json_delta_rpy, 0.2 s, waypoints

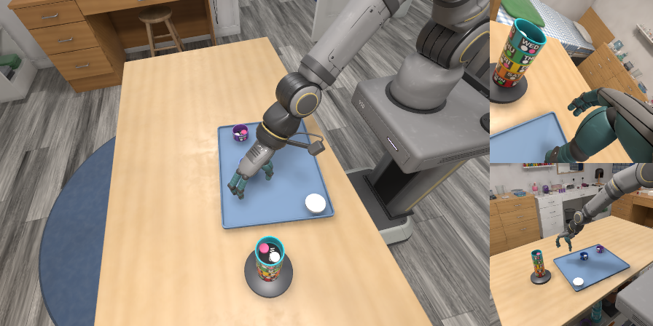R 541 161 134, 1 0 -100, 95 32 1, 64, tips 13 1 105, 20 78 105, 6 78 105. Base. Camera 597 437 606, -8 -58 -81, -97 23 -6

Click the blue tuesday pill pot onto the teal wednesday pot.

{"arm": {"position": {"x": -13.0, "y": -99.7, "z": -50.0}, "rotation": {"roll": 0.1, "pitch": 0.2, "yaw": -11.3}, "grip": 0.80, "thumb": {"thumb_x": 0.1, "thumb_y": 0.3, "thumb_z": 0.0}, "index": {"index_x": -0.1, "index_y": -0.2, "index_z": 0.0}, "middle": {"middle_x": 0.1, "middle_y": 0.2, "middle_z": 0.0}}, "base": {"forward": -0.2, "left": 0.2, "turn_left": 0.0}}
